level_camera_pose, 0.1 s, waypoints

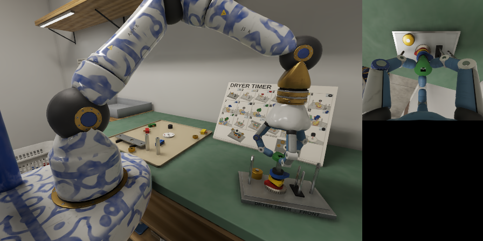R 252 217 379, 1 100 2, 71 0 -70, 33, tips 0 -23 132, 22 12 132, -22 12 132. Base. Camera 320, 0 29 96, 100 0 0
R563554345501600502571500430033t500500500i500500500m500500500 B500500500

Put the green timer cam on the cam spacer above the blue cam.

R563556345501600501570500429029t500500499i498500499m503499499
